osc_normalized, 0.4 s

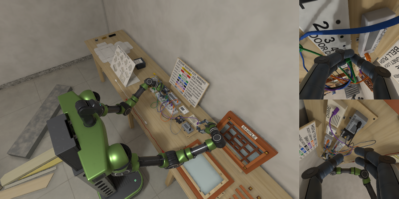R 742 -227 217, -2 70 -72, -78 -46 -42, 22, tips 0 -20 145, 12 19 147, -12 19 147. L 760 245 82, 22 -60 -77, 92 -14 37, 0, tips 0 11 145, 12 1 143, -12 -12 146. Base. Camera 69 -554 1360, 33 52 -79, 85 -53 0

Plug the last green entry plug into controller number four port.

[0.000, 0.000, 0.000, 0.000, 0.000, 0.000, 0.65, 0.000, 0.000, 0.000, 0.000, 0.000, 0.000, 0.000, 0.000, 0.000, -0.002, -0.006, -0.065, 0.000, 0.000, 0.000, 1.00, 0.000, 0.000, 0.000, 0.000, 0.000, 0.000, 0.000, 0.000, 0.000, 0.000, 0.000, 0.000]
